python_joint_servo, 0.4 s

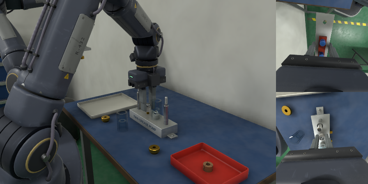R joints -38 37 -1 94 -18 62 -55, 409 27 58, 0 0 -100, 98 22 0, 21. L joints -49 -25 -57 92 -41 97 -91, 265 485 196, 0 0 -100, -98 -22 0, 43. Torso joints 380. Base. Camera 130 -674 367, 31 89 -33, 94 -34 -3
right.servo_j([-0.660, 0.645, -0.009, 1.649, -0.312, 1.084, -0.958])
right.gripper.move(0.021)
left.servo_j([-0.847, -0.445, -1.001, 1.603, -0.724, 1.698, -1.595])
left.gripper.move(0.043)
torso.move(0.380)
base.move(0.000, 0.000, 0.000)

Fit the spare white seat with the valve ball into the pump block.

right.servo_j([-0.660, 0.651, -0.009, 1.651, -0.313, 1.076, -0.955])
right.gripper.move(0.016)
left.servo_j([-0.847, -0.444, -0.999, 1.600, -0.723, 1.701, -1.595])
left.gripper.move(0.025)
